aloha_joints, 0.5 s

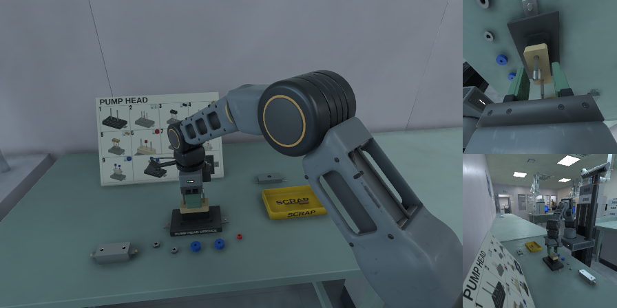R joints -38 40 80 0 59 125, 484 335 92, 1 1 -100, 100 5 1, 42. Torso joints 456. Base. Camera -86 253 544, 87 -3 -49, -5 -100 -2
[-0.669, 0.705, 1.391, 0.000, 1.038, 2.185, 0.44, 0.456, 0.000, 0.000, 0.000]

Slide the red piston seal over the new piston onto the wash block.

[-0.648, 0.555, 1.475, 0.001, 1.104, 2.164, 0.44, 0.456, 0.000, 0.000, 0.000]
